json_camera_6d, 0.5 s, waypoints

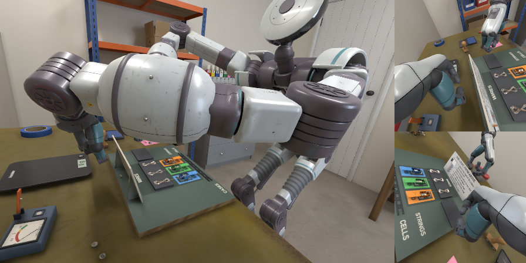R -225 34 775, -9 95 31, -31 27 -91, 3, tips 24 41 134, 27 76 135, 9 54 93. L -268 74 521, 11 88 46, 69 27 -68, 3, tips 24 -41 134, 27 -75 135, 9 -55 93. Base. Camera 357, 9 -95 -31
{"right": {"position": [-0.225, 0.034, 0.775], "rotation": [0.947, 0.181, -0.265, -0.307, 0.271, -0.912], "gripper": 0.003, "thumb": [0.024, 0.041, 0.134], "index": [0.027, 0.076, 0.135], "middle": [0.009, 0.054, 0.093]}, "left": {"position": [-0.268, 0.074, 0.521], "rotation": [0.718, -0.392, 0.575, 0.687, 0.268, -0.676], "gripper": 0.003, "thumb": [0.024, -0.041, 0.134], "index": [0.027, -0.075, 0.135], "middle": [0.009, -0.055, 0.093]}, "base": [0.000, 0.000, 0.000]}

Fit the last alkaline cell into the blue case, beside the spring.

{"right": {"position": [-0.225, 0.034, 0.775], "rotation": [0.947, 0.180, -0.266, -0.307, 0.270, -0.913], "gripper": 0.003, "thumb": [0.024, 0.041, 0.134], "index": [0.027, 0.076, 0.135], "middle": [0.009, 0.054, 0.093]}, "left": {"position": [-0.295, 0.113, 0.528], "rotation": [0.837, -0.339, 0.429, 0.530, 0.310, -0.789], "gripper": 0.004, "thumb": [0.025, -0.041, 0.134], "index": [0.027, -0.075, 0.135], "middle": [0.009, -0.055, 0.092]}, "base": [0.000, 0.000, 0.000]}
